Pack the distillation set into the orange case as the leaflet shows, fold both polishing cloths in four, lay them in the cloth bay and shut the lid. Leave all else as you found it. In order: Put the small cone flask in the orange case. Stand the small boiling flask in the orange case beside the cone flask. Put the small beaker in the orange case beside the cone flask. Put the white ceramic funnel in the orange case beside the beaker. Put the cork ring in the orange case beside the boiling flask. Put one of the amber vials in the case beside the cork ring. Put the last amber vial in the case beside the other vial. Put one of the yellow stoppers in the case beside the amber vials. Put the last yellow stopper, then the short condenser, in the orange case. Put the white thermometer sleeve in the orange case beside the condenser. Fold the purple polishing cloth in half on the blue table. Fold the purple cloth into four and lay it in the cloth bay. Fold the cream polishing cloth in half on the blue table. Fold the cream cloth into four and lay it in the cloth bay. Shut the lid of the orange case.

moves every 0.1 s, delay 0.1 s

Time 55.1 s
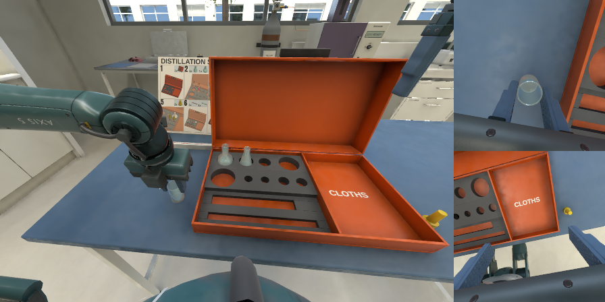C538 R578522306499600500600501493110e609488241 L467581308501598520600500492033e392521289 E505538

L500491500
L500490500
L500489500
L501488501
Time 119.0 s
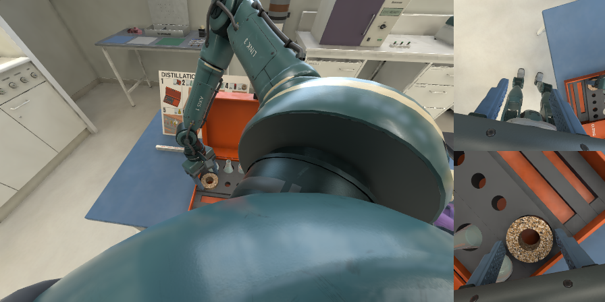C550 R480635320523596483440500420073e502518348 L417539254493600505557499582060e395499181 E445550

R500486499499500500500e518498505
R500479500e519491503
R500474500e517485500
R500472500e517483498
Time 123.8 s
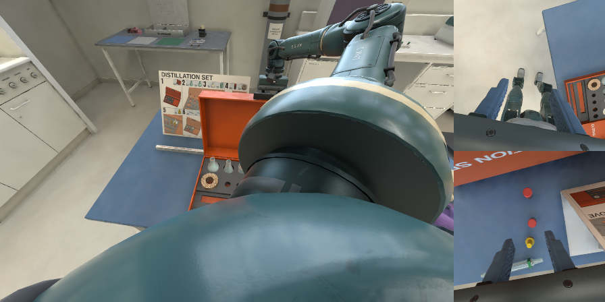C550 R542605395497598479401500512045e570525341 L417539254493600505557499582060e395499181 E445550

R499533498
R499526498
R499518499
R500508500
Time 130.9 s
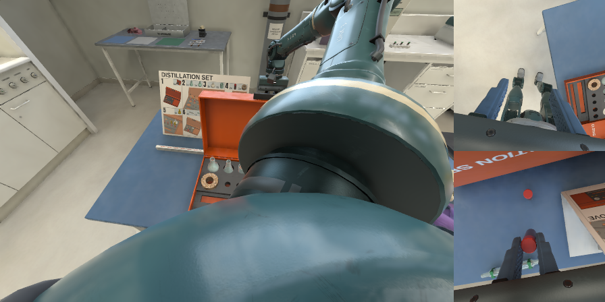C550 R542601394497598479401500512020e558510342 L417540254493600505557499582060e395499181 E445550

R500459500
R500456499
R500454499
R500454498
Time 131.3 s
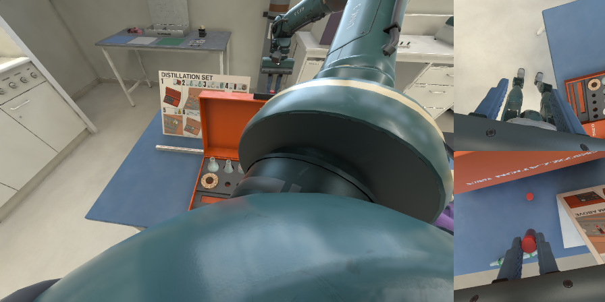C550 R542584394497598480401500511020e558501338 L417540254493600505557499582060e395499181 E445550

R499454499
R499454498
R499454498
R499454498500501500500
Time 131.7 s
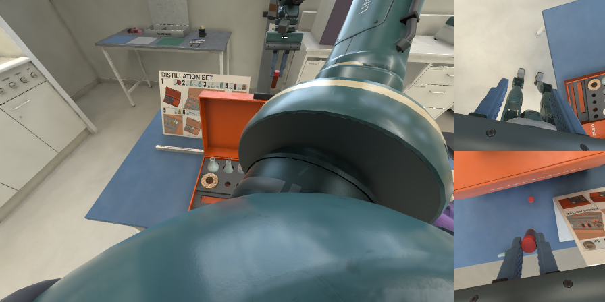C550 R542565393497598480401500511020e557493333 L417540254493600505557499582060e395499181 E445550

R497456495
R494458491500499500500
R487465483499495500500
R480475474499490500500e506487482
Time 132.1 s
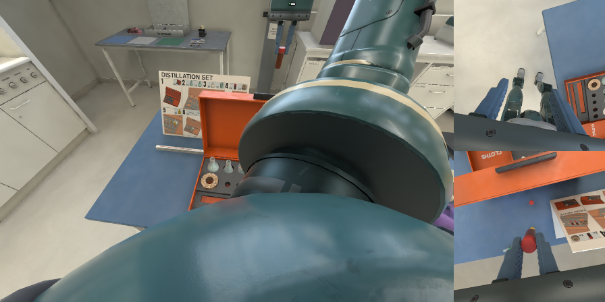C550 R541546390497598480401500511020e555487328 L417540254493600505557500582060e395499181 E445550

R475487468499488500500e519495482
R473494466500487500500e524502485
R472498465500487500500e519502487
R471499465499488501500e516504491
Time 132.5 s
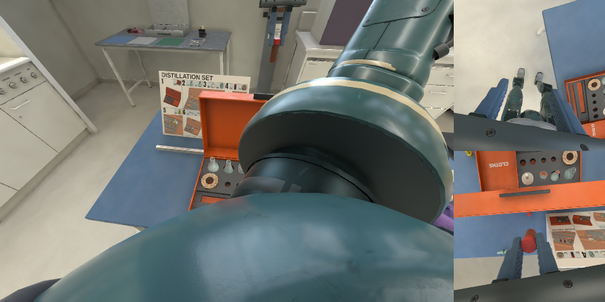C550 R531539378501598479400500495020e561484321 L417540254493600505557499582060e395499181 E445550

R471499465499488501500e511502493
R471499465499487500500e509504496
R472499465500487500500e507505499
R471499464500488501500
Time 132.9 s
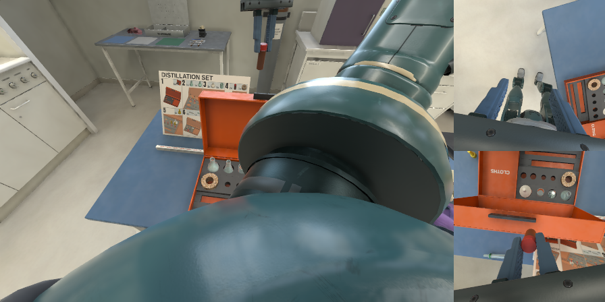C550 R519538362505598480403501476020e566485317 L417540254493600505557499582060e395499181 E445550

R471498464499488501500
R471498465499488500500e497502506
R471498465499488500500e495502508
R472500465499487501500e491498506
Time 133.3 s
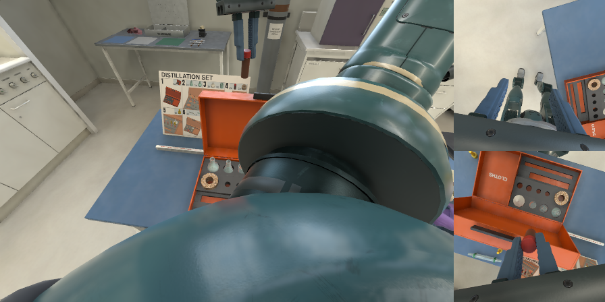C550 R507537347509598481409501459020e566485318 L417539254493600505557499582060e396499181 E445550

R472503465499486501500e489500510
R473509466499486501500e487501512
R479521471499488500500e487500510
R485532477499490500500
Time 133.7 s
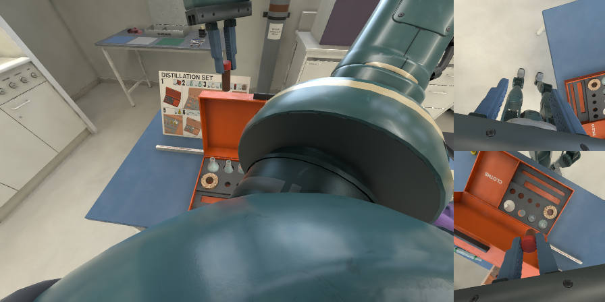C550 R497538334512598483418501443020e562485321 L417540254493600505557499582060e395499181 E445550

R491540484499491501500
R496544490500492501500
R499546493500492501500
R499545493500492500500
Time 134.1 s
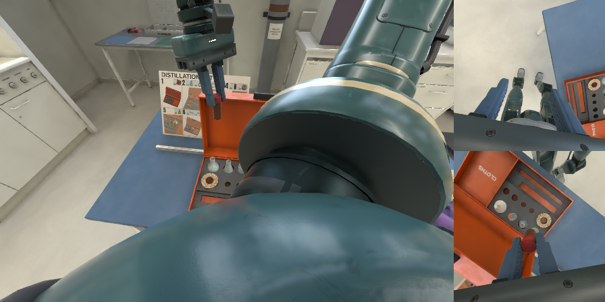C550 R492554324515598485428500431020e557486326 L417539254493600505557499582060e395499181 E445550

R499545493500492500500
R500545493500493500500
R502544494500494501500
R503543495500495501500
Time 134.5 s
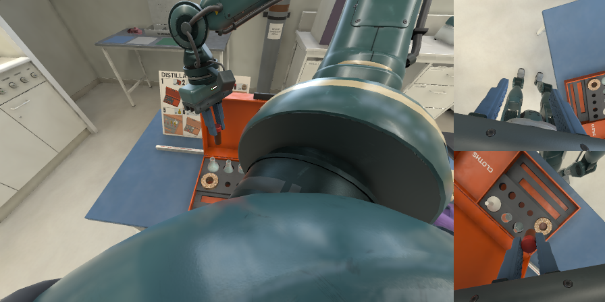C550 R492574321517598487436501423020e551489332 L417539254493600505557499582060e396499181 E445550

R505541495
R506540496500499500500
R507539497
R508539498
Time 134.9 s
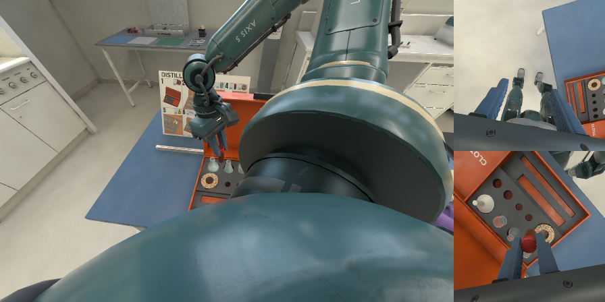C550 R494592319517598487440500420020e543493338 L417539254493600505557499582060e396499181 E445550

R508539498
R506538498
R505532499
R503526499
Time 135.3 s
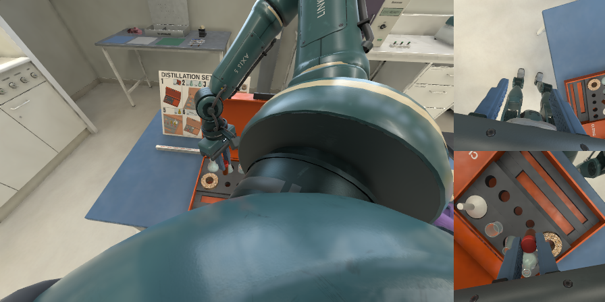C550 R497609318517598487440500420020e534499344 L417539254493600505557499582060e395499181 E445550

R502523499
R501521500
R500517501
R500512500e487506502
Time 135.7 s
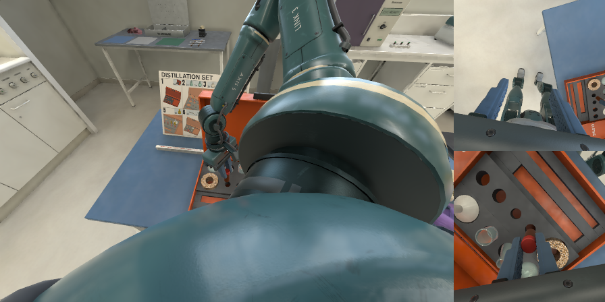C550 R498619318517598487440500420020e527505347 L417539254493600505557499582060e395499181 E445550

R500506500e492502501
hold
hold
hold
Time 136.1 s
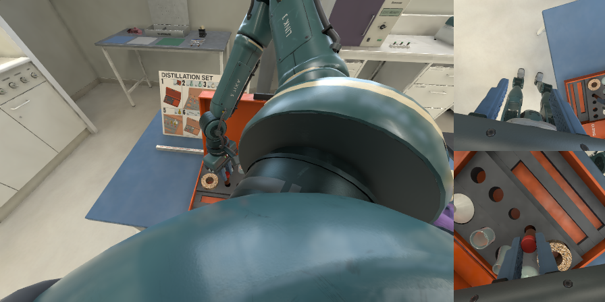C550 R498623318517598487440500420020e523507348 L417540254493600505557499582060e395499181 E445550

R501502500
R503505500
R502507500
R501506500
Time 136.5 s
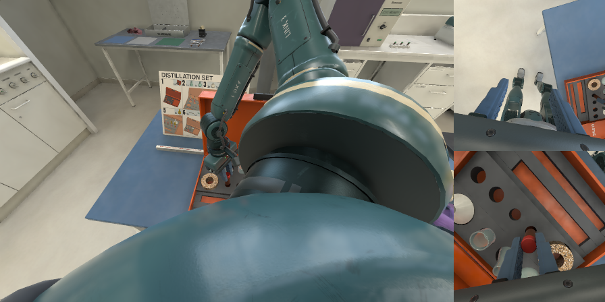C550 R498624318517598487440500420020e523507348 L417540254493600505557499582060e395500181 E445550

R500505500e499506502
R500505500e503508503
R500505500e504510503
R500505500e504510503
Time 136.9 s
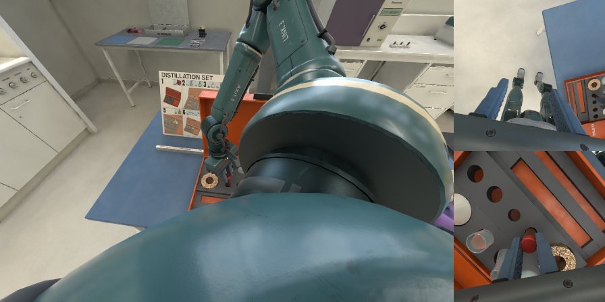C550 R498626318517598487440500420020e523510349 L417540254493600505557499582060e395499181 E445550

R500503500e505506503
hold
hold
hold
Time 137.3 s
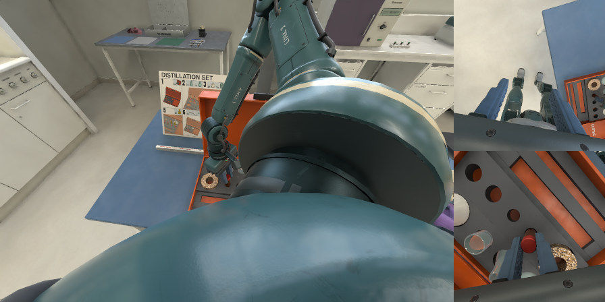C550 R498627318517598487440500420020e525513350 L417540254493600505557499582060e395499181 E445550

R500504500
R500508500
R500510500
R500508500
R500505500
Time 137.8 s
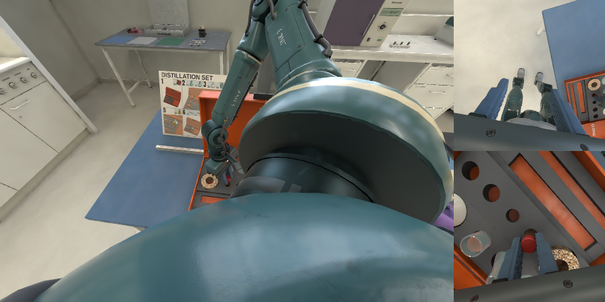C550 R498630318517598487439500420020e523515351 L417540254493600505557499582060e395499181 E445550

hold
hold
hold
R500500500500500500514
hold
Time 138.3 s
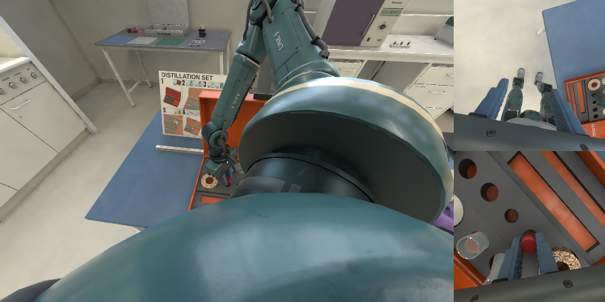C550 R498631318517598487440500420020e522516351 L417540254493600505557499582060e395499181 E445550

hold
hold
hold
hold
R500494500
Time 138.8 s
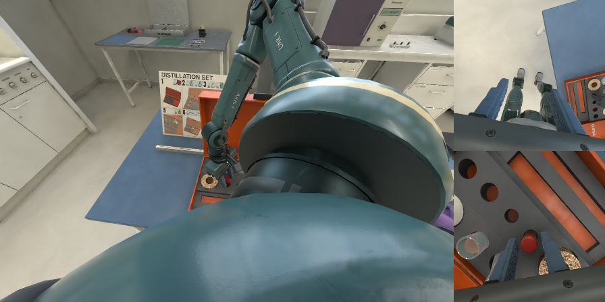C550 R498631318517598487440500420034e522516351 L417540254493600505557499582060e395499181 E445550

R500486500
R500479500
R500474499
R499472500
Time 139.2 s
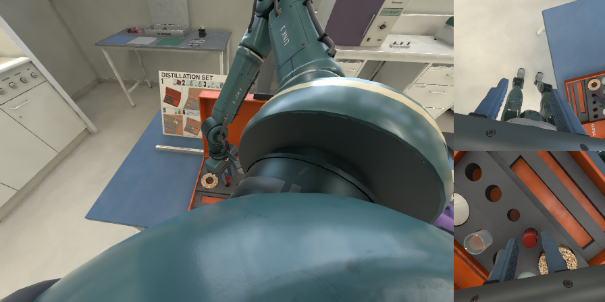C550 R498626318517598487440500420034e526512350 L417540254493600505557499582060e395499181 E445550

R498471500
R496468500
R494464501
R491461502
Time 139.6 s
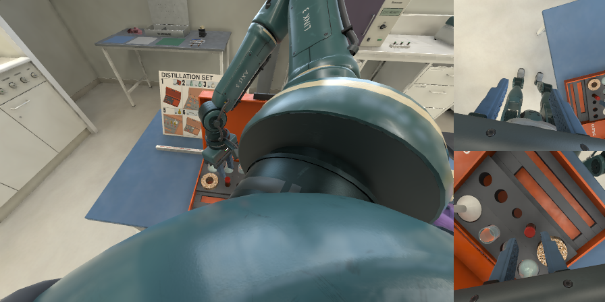C550 R498615318517598487440500420034e534504346 L417540254493600505557499582060e395499181 E445550

R490458503
R491456504500502499500
R495456506499505499504
R498456508499507499500
